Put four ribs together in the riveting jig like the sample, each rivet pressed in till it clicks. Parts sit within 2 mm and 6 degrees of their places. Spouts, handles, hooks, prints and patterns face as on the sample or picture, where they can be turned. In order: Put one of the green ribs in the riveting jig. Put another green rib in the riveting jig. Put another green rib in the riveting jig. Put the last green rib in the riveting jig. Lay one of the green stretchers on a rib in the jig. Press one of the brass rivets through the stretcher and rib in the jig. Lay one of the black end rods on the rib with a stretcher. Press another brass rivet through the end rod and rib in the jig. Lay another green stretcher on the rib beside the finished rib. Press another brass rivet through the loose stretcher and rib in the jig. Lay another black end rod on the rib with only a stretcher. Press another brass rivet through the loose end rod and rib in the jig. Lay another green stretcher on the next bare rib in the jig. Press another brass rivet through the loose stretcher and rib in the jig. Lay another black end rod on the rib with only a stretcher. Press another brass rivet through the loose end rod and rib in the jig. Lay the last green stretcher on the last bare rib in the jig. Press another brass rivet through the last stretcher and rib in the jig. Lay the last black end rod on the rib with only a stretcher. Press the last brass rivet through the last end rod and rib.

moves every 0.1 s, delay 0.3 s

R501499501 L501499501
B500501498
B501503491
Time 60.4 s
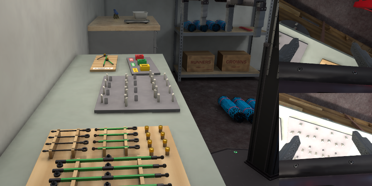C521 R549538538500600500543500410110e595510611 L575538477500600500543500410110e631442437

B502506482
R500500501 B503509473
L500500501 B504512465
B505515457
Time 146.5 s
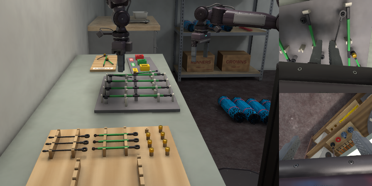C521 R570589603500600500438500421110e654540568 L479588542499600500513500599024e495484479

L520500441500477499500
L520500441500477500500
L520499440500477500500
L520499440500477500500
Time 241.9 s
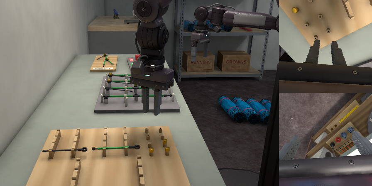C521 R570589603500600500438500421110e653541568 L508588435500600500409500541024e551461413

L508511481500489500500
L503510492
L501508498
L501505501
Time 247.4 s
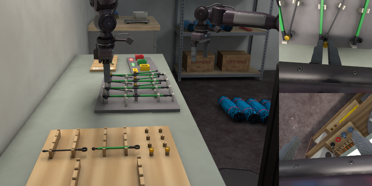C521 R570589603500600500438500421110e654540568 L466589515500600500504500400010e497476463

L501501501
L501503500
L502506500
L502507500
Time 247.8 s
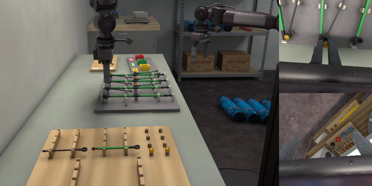C521 R570589603500600500438500421110e653540568 L466589515500600500504500400010e497477463

L501508500
L501508500
L502505500
L501502500
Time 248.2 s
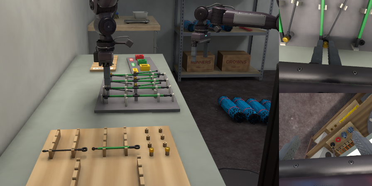C521 R570589603500600500438500421110e653540568 L466593515500600500504500400010e496478464

hold
hold
L501501500
L501504500
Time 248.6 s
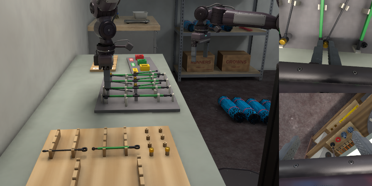C521 R570589603500600500438500421110e653540568 L466595515500600500504500400010e496479465

L501506500
L501508500e498502507
L501509500
L502510500
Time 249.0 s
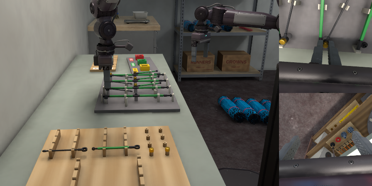C521 R570589603500600500438500421110e653540568 L466595515500600500504500400010e496479465

L502510499500500500500
hold
L501506500
L501504500
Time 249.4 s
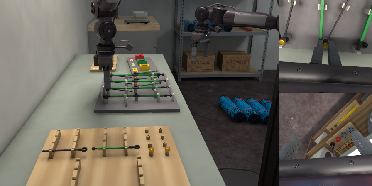C521 R570589603500600500438500421110e653540568 L466595515500600500504500400010e496479466

L501502500
L501500500
hold
hold
L502500500500500501510
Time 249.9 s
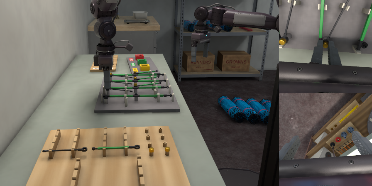C521 R570589603500600500438500422110e653540568 L466595515500600500504500400010e496479466

L502500500500500500508
L501500500500500500500
hold
hold
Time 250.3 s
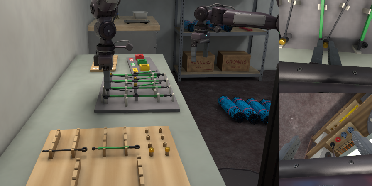C521 R570589603500600500438500422110e653540568 L466595515500600500504500400010e496479466

hold
L502497500
L502494500
L501490500
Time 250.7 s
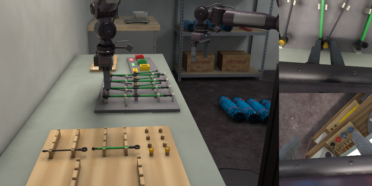C521 R570589603500600500438500421110e653540568 L466596515500600500504500400018e496479466

L501485499
L503485493
L504488483
L507493469
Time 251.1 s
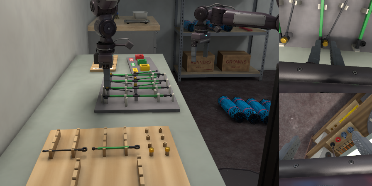C521 R570589603500600500438500421110e653540568 L466592515500600500504500400018e496477464

L509497454500499500500
L511499443
L512499439
L512499439500499500500
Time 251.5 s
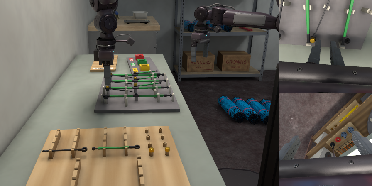C521 R570589603500600500438500421110e653540568 L468588502500600500505500400018e501474451

L512499439
L512499439
L512499439500499500500
L512500439
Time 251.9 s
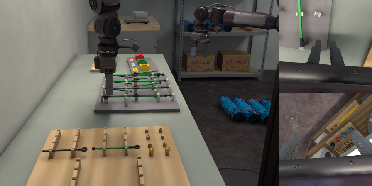C521 R570589603500600500438500421110e653540568 L473588474500600500506500400018e514471433

L512499438e528494481
L512499439500499500500e526496483
L511499440e522497486
L511500440
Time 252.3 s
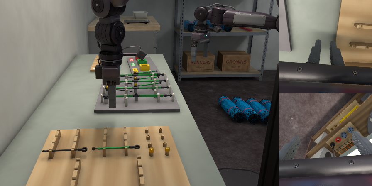C521 R570589603500600500438500421110e653541568 L479588447500600500507500400018e528468423

L511501441499499500500
L510503449
L507505464
L505508478
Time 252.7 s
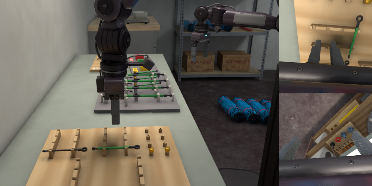C521 R570589603500600500438500421110e653540568 L483589420500600500508500400018e536466418

L503509491
L502507498
L501504500
hold
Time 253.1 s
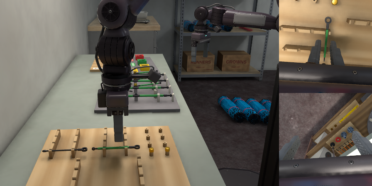C521 R570589603500600500438500421110e653540568 L485593409500600500508500400018e535466419

hold
hold
L501502501
L501505501
L501508500e488500506
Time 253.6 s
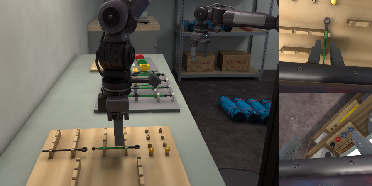C521 R570589603500600500438500421110e653540568 L485594409500600500508500400018e534466419

L501509500e487502507
L502507501e491502505
L501504501e493501504
Le496500503
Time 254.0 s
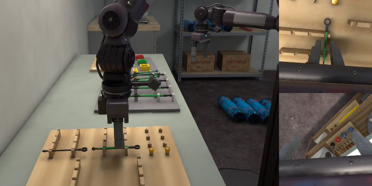C521 R570589603500600500438500421110e653540568 L485597409500600500508500400018e530467421

hold
hold
L501499500500500500482
hold
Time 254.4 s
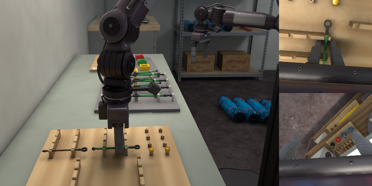C521 R570589603500600500438500421110e653540568 L485599409500600500508500400018e528467422

hold
hold
hold
hold
hold
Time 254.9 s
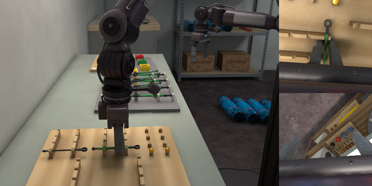C521 R570589603500600500438500421110e653540568 L485599409500600500508500400004e528467422

hold
L502494500
L502488500
L502481501e510489495
L502477502500502500500
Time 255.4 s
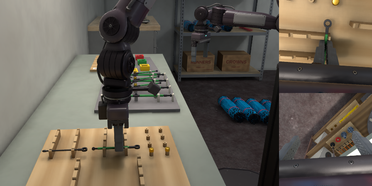C521 R570589603500600500438500421110e653540568 L485598409500600500508500400004e529467422

L503480508500507500500
L504487517500514500500
L506493528500524500500
L509498538500532500500
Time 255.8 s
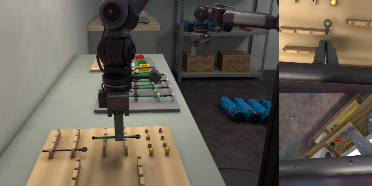C521 R570589603500600500438500421110e653540568 L486590411500600500503500400004e534462419

L510499542500535500500
L510499543500537500500
L510499544500538500500
L510500544501537500500
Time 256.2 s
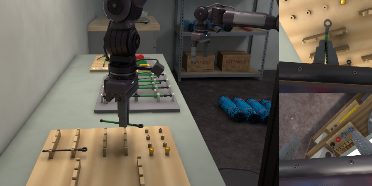C521 R570589603500600500438500421110e653540568 L489588426500600500460500408004e535460419

L510500544501537500500
L510499544500537500500
L510499544500538500500
L511500544500538500500
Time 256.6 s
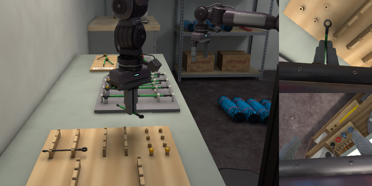C521 R570589603500600500438500421110e653540568 L492589445500600500416500445004e532460421

L511499544500537500500
L510499544500537500500
L510499543500537500500
L510499543500537500500
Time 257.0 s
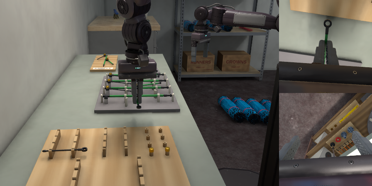C521 R570589603500600500438500421110e653540568 L497588465500600500400500501004e526464424

L510499544500538500500
L510500544500537501500
L510501543500536501500
L509502540500534500500e479517525
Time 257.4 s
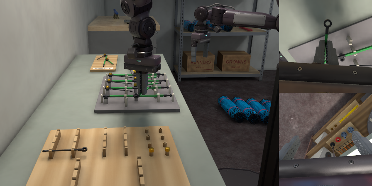C521 R570589603500600500438500421110e653540568 L500588485500600500417500556004e518471430

L507505531500527500500e482513524
L505508521500518500500
L504511511500510500500
L502511503
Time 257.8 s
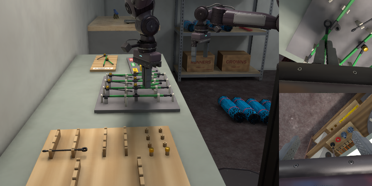C521 R570589603500600500438500421110e653540568 L503590502500600500454500589004e509478440

L501507500
L501503499
hold
hold
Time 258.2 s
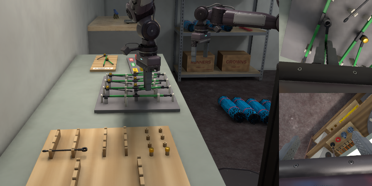C521 R570589603500600500438500421110e653540568 L504595504500600500462500593004e507481444

hold
L501501501
L501502501
L501504500
L501505500
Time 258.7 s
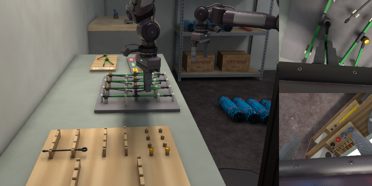C521 R570589603500600500438500421110e653540568 L504595504500600500462500592004e507482444

L501504500
L501502500
hold
hold
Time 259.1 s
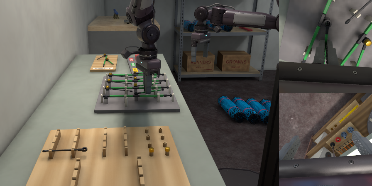C521 R570589603500600500438500421110e653540568 L504597504500600500462500593004e507483445

L501500500500500500510
hold
hold
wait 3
L502497500
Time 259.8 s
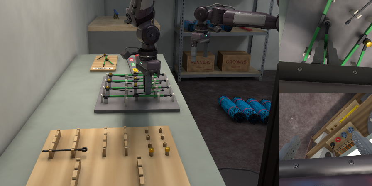C521 R570589603500600500438500421110e653540568 L504598504500600500462500592014e507483445

L502493500
L501487500
L501481499
L501481493500498500510
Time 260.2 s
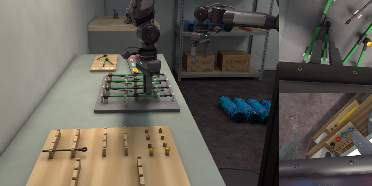C521 R570589603500600500438500421110e653540568 L504596504500600500462500593014e507482444

L501486482500495500500
L501491468500491500500
L502496452500486500500
L502499441500483500500
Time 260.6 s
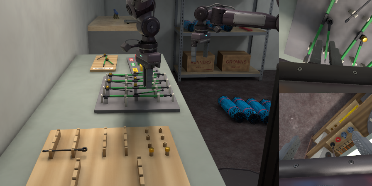C521 R570589603500600500438500421110e653540568 L504589501500600500459500591014e510478439

L501499437500482500500
L501499437500482500500
L501499437500482500500e532477480
L502499437500482500500
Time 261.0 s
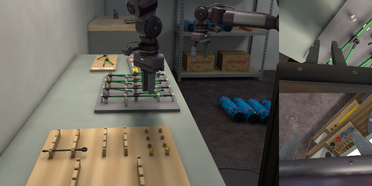C521 R570589603500600500438500421110e653540568 L504588476500600500438500578024e523466426

L501499438500481501500
L502500436500481500500
L502499436500482500500
L501499437500483500500
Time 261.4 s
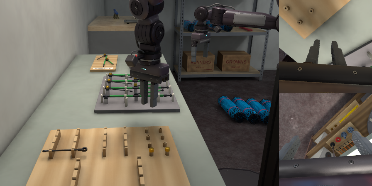C521 R570589603500600500438500421110e653540568 L505588448500600500418500558024e535457419

L501501440500483501500e509498497
L501504448499485501500e506503497
L501507462500489500500
L501509478500493500500
